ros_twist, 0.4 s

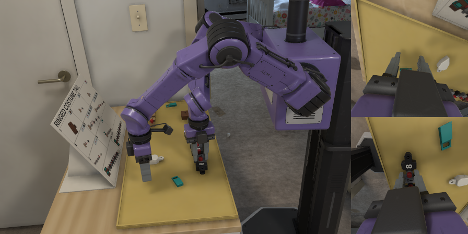R 371 147 832, 0 0 -100, 97 25 0, 27. L 541 264 857, 0 0 -100, 25 -97 0, 49. Base. Camera 328 1081 1500, 11 -87 -48, -99 -8 -8

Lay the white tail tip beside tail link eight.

right_twist: {linear: {x: 0.054, y: -0.074, z: 0.033}, angular: {x: -0.01, y: 0.01, z: -0.38}}
right_gripper: {position: 0.027}
left_twist: {linear: {x: 0.000, y: -0.058, z: -0.003}, angular: {x: 0.00, y: 0.00, z: 0.00}}
left_gripper: {position: 0.049}
cmd_vel: {linear: {x: 0.000, y: 0.000}, angular: {z: 0.000}}
